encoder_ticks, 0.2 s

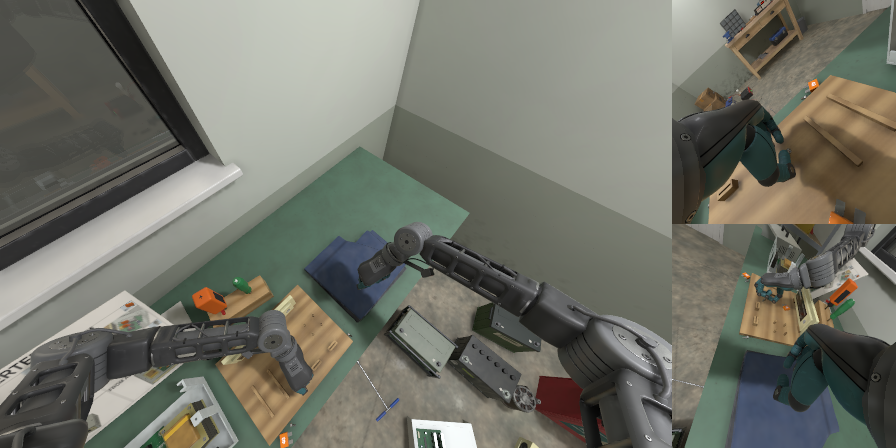R joints 67 32 -91 88 103 -66 -75, 446 -57 143, 3 -7 -100, -55 83 -8, 4, tips 18 33 107, 18 61 108, 7 43 74, -10 40 66. L joints 19 51 -75 117 71 -63 -81, 170 116 22, 0 -1 -100, 71 70 -1, 5, tips 18 -32 104, 18 -62 106, 6 -44 73, -10 -41 65. Torso joints 478. Base. Head 11 59. Camera 227 13 827, 51 10 -86, 20 -98 0
2810,2414,1014,3052,3220,1298,1190,4,18,33,107,18,61,108,7,43,74,-10,40,66,2265,2630,1198,3383,2852,1335,1123,5,18,-32,104,18,-62,106,6,-44,73,-10,-41,65,478,0,0,2048,2178,2718

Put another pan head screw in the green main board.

2810,2414,1014,3052,3221,1298,1189,4,18,33,107,18,61,107,7,43,74,-10,40,65,2275,2612,1190,3369,2855,1314,1100,8,18,-30,106,18,-63,108,6,-44,74,-10,-40,66,478,0,0,2048,2179,2718
